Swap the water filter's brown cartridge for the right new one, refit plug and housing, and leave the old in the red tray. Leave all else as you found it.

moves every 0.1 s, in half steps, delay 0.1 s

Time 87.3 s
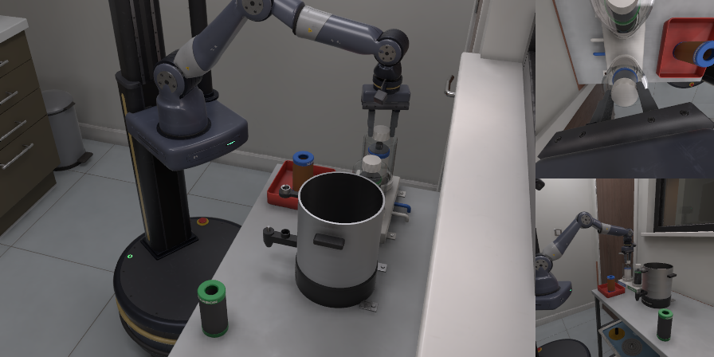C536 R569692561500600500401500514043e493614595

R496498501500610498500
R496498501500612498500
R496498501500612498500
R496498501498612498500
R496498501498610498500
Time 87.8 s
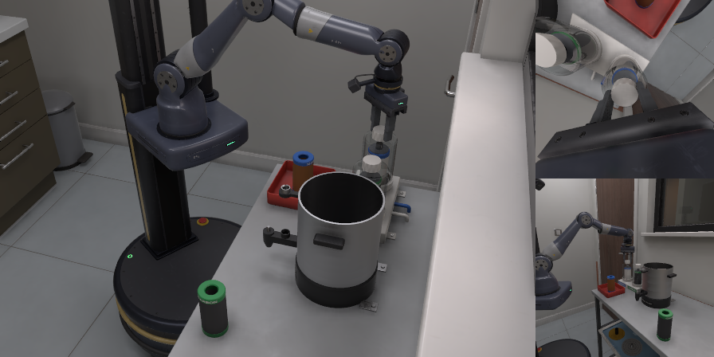C536 R569692561500600501462499592043e494614595

R496498501498612498500
R496498501498612498500
R496498501498612498500
R496498501498610498500
R496498501498612498500
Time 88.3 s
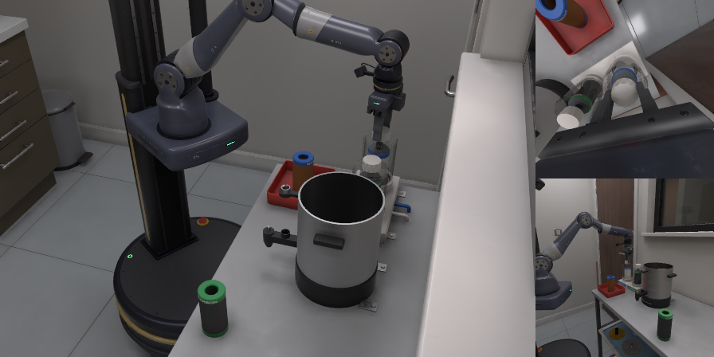C536 R569692561500600501561499579043e494614595

R496498501498612498500
R496498501498612500500
R496498503498610500500
R496498503498610500500
R496498503498612498500
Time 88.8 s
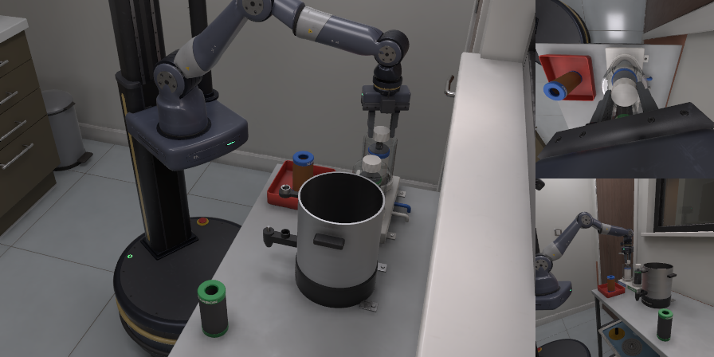C536 R569692561500600500599500488043e493614595

R496498501498612498500
R496498501498612498500
R496498501498612498500
R496498501498610498500
R496500501498612498500
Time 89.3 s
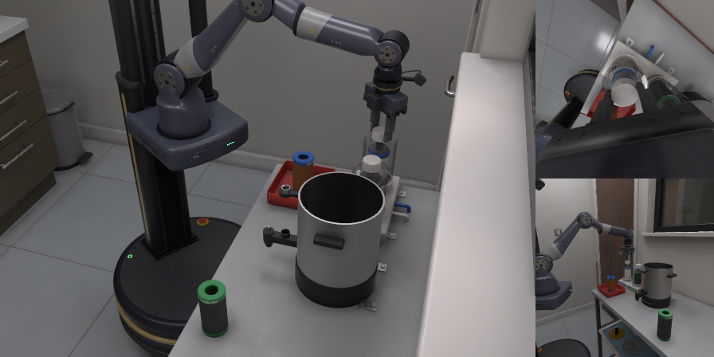C536 R569693561500600501540501408043e494614595

R496500501498604498500
R496498501498566498500
hold
hold
hold
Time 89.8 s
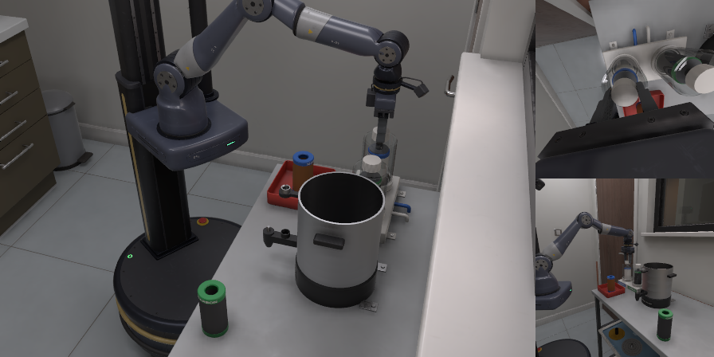C536 R569693561500600501480501402042e494614595

R496498501500500500500
hold
hold
hold
R498498500500500500500
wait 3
R496498501498498500510
R496498501498494500500
R496498501498486500500
R498498500498474500500
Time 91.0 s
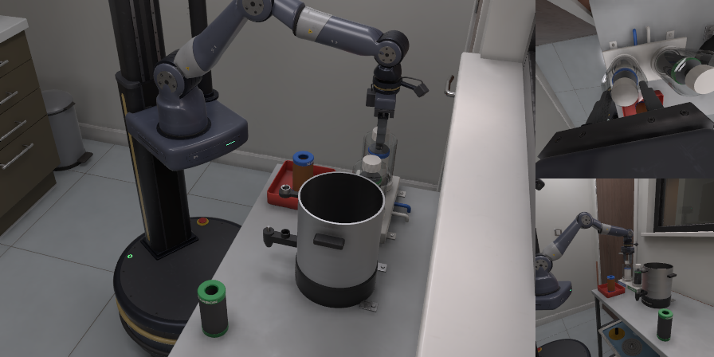C536 R568693562500600501483500401052e494614595

R498498500500442500500
R496498501500410500500
R496498499500394500500
R498498500500392500500
R498500500500392500500
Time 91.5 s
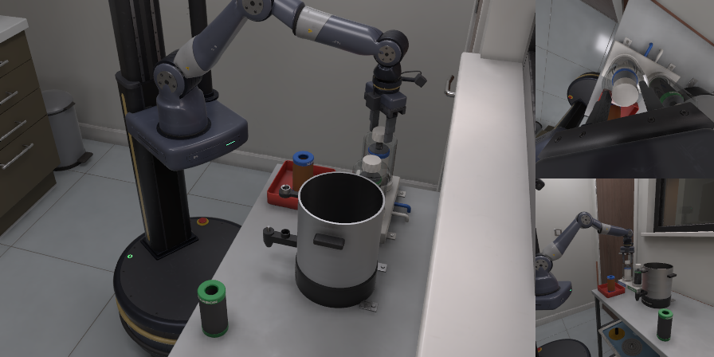C536 R568693562500600500551500414052e493614595

R496498501500392500500
R496498501500392502500
R496498501500392502500
R498498500500392502500
R498498498500390500500
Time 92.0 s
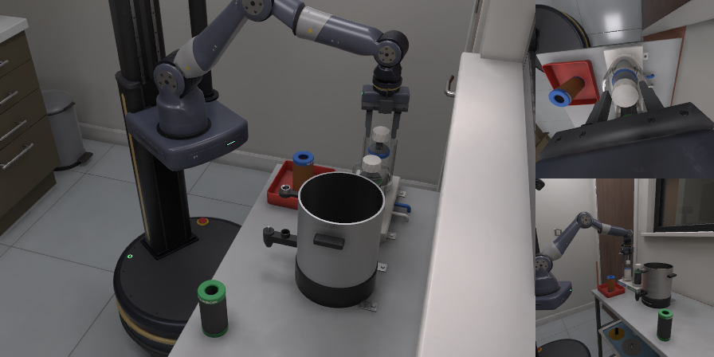C536 R568693562500600500600500498052e493614595

R498498500500390500500
R496498501500392500500
R496498501500392502500
R496498499500392502500
R498498500500392502500
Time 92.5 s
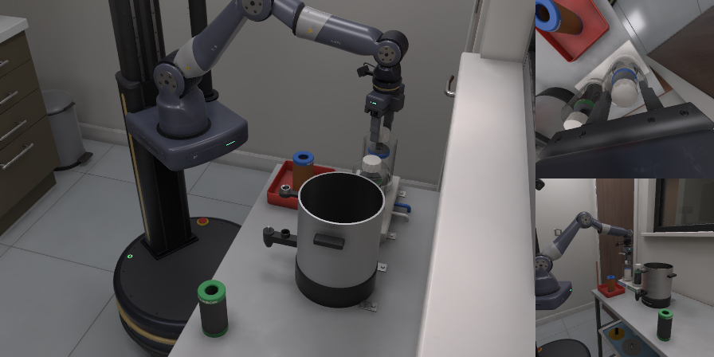C536 R568693562500600500554500584052e493614595

R498498500500392500500
R498498500500394500500
R496496499500394500500
R496498501500392502500
R496498501500390502500
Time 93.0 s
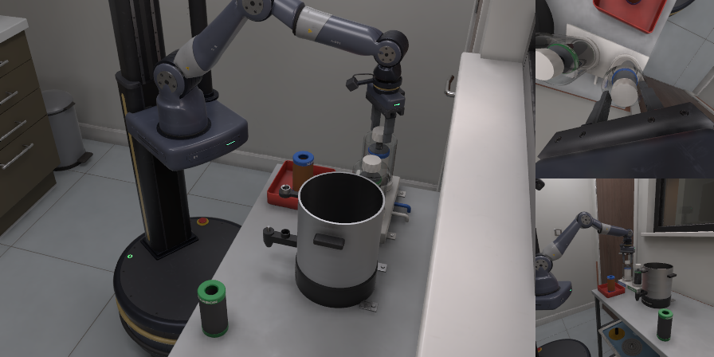C536 R568693561500600500458500591052e493614595

R498498500500390500500
R498498500500392500500
R496498501500392500500
R496498501500400500480
R498498498500434500500
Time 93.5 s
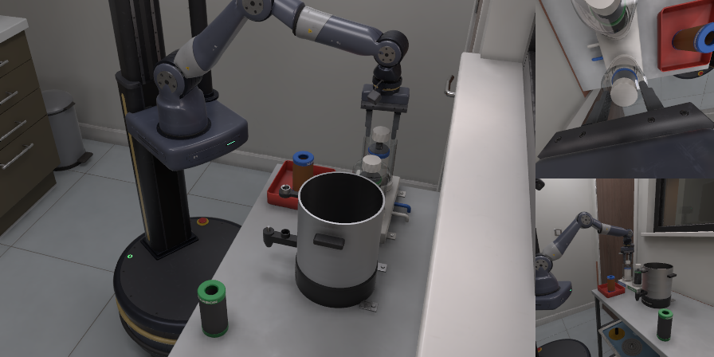C536 R568693562500600500401500513052e493614595

R498498500500480500500
R496498501500538500500
R496498501500586500500
R496500501500608498500
R496500501500610498500
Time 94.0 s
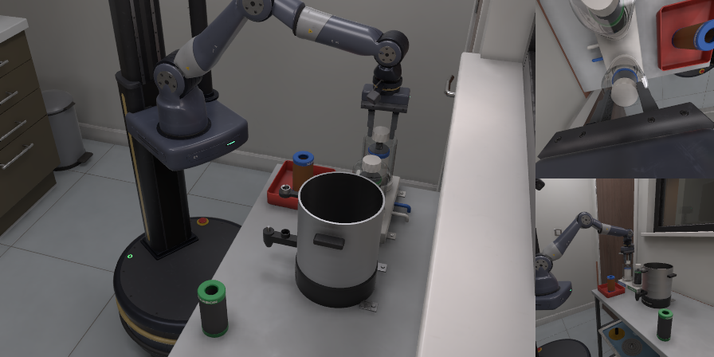C536 R569693562500600500406500535043e493614595

R496500501500610498500
R496500501500612498500
R496500501498612498500
R496500501498612498500
R496500501498612498500
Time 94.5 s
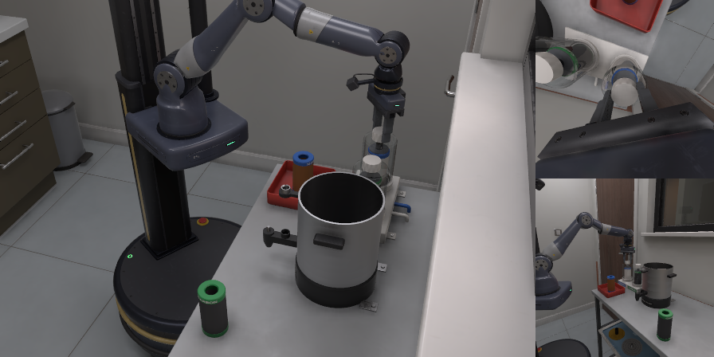C536 R569693561499600501482499598043e494615595

R496500501498612498500
R496500501498612498500
R496500501498612498500
R496500501496610499500
R496500501496610499500
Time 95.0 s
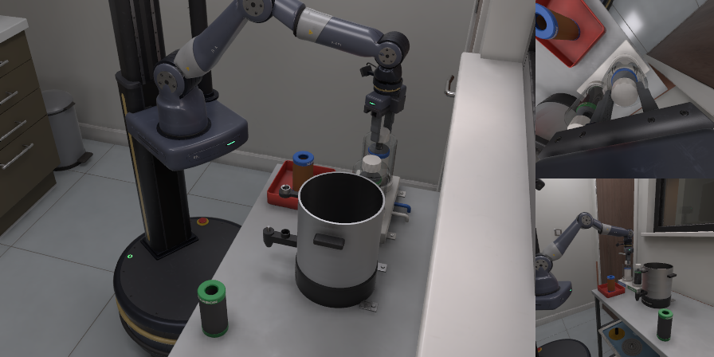C536 R569693561500600501576499565043e494615595

R496500503498610500500
R496500503498612500500
R496500503498612500500
R496500503498612500500
R496500503498610500500
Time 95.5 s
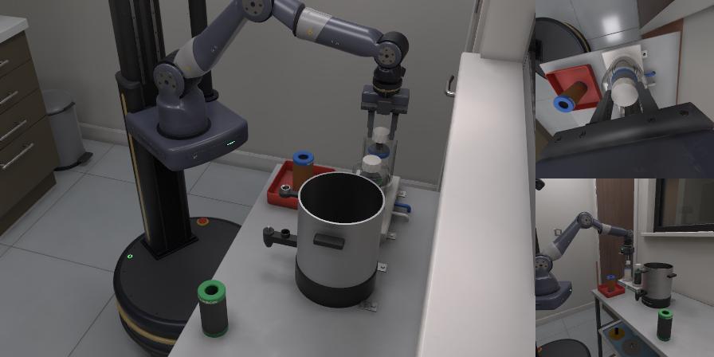C536 R569693561500600501594500467043e494614595

R496500503498612498500
R496500503498612498500
R496500503498610498500
R496500501498610498500
R496500501498604498500
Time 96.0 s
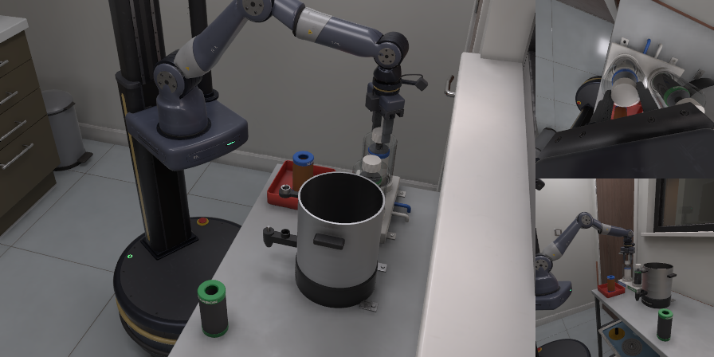C536 R568693561500600501520501402043e494614595

R498500500498566500500
hold
hold
R496500501498500500500
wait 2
R496500501498498500510
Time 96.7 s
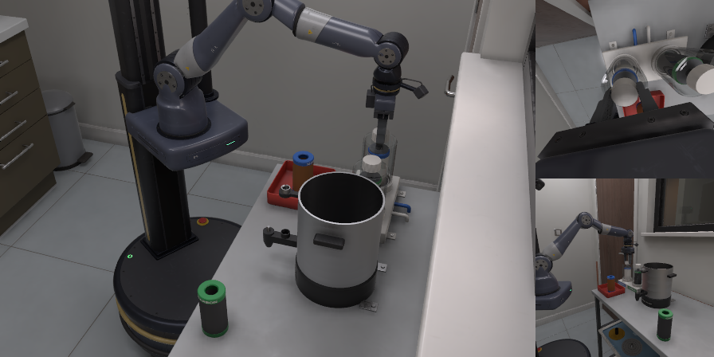C536 R569693561500600501480501402043e494614595

R498500500498494500509
R498500500498488500500
R498498500498474500500
R496496501500442500500
R496496501500412500500
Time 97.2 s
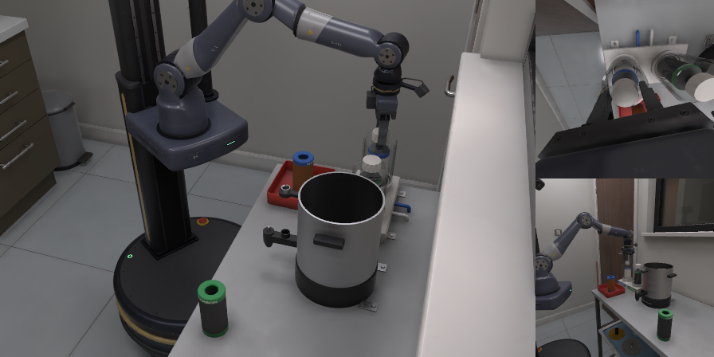C536 R569694562499600500497500400052e494615595

R496498499500396500500
R498498500500392500500
R498498500500392500500
R496498501500392500500
R496498501500394502500
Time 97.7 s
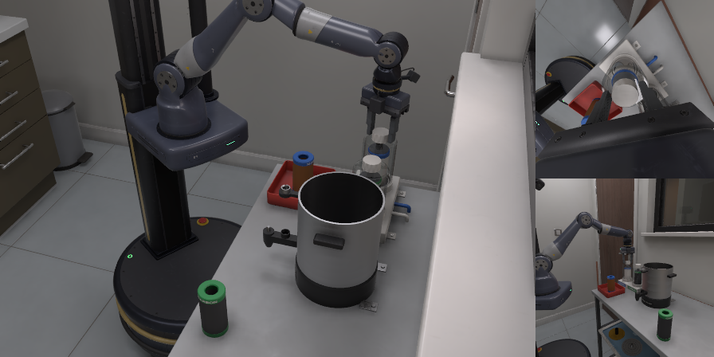C536 R569694562500600500580500441052e494614595

R498498500500394502500
R498498500500392500500
R496498499500392500500
R496498499500392502500
R498498500500392502500
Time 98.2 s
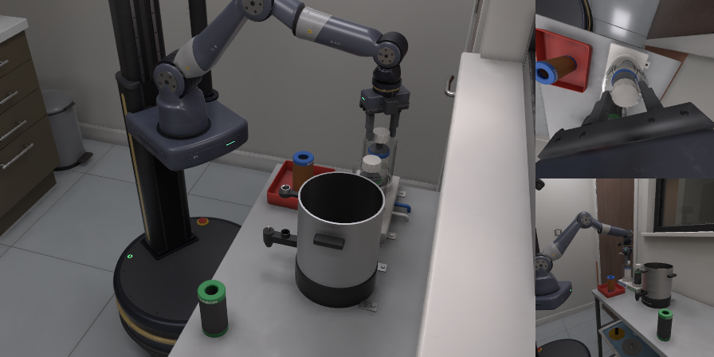C536 R568694562500600500593500536052e493614595

R498498500500394500500
R496498501500392500500
R496498501500394502500
R498498500500392502500
R498498500500392500500
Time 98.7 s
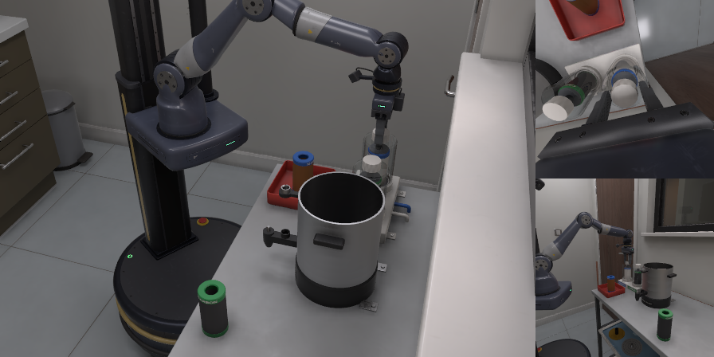C536 R569694562500600500521500598052e494614595

R496498501500392500500
R496498501500394502500
R498498500500394502500
R498498500500392500500
R496498499500400500481
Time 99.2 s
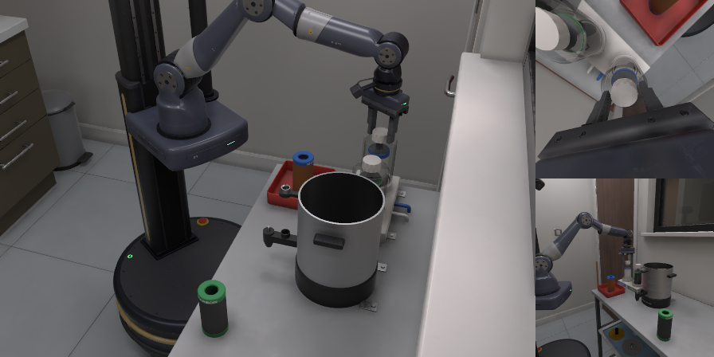C536 R569694562500600500428500570052e494614595

R496498499500434500500
R498498500500480500500
R496498503500536500500
R496498503500582500500
R496498503500602498500
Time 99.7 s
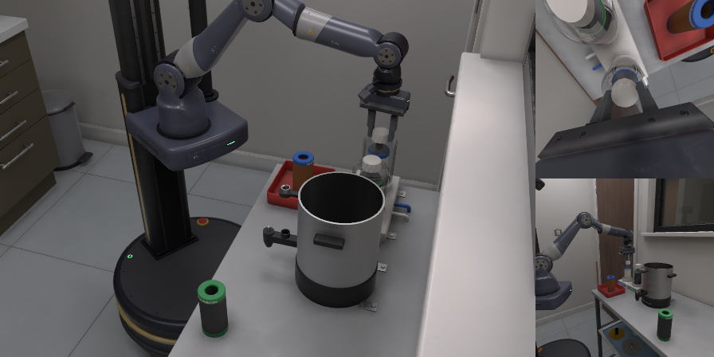C536 R569694561500600500416500555042e494614595

R496498501500608498500
R496498501500608498500
R496498501500608498500
R496498501500606498500
R496498501498608498500
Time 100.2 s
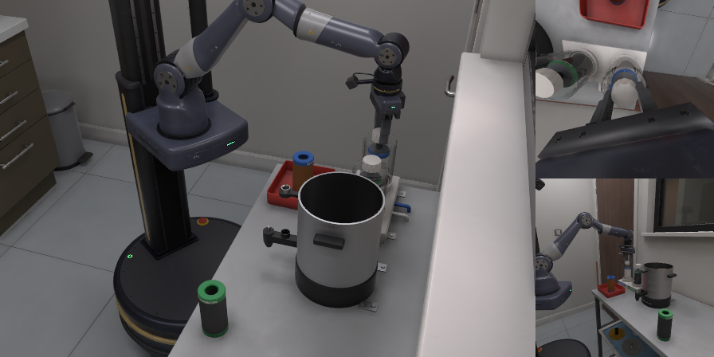C536 R569694561499600501500499600042e494615595

R496498501498608498500
R496498501498608498500
R496498501498608498500
R496498501498608498500
R496498501498608498500
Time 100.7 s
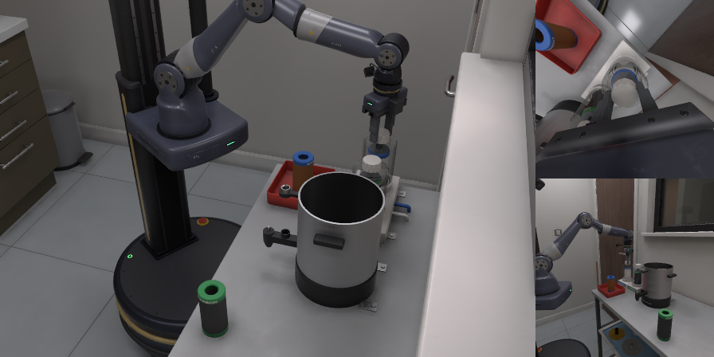C536 R569694561499600501584500555042e494615595

R496498501498606498500
R496498501498608498500
R496498501498608498500
R496498501498608498500
R496498501498606498500
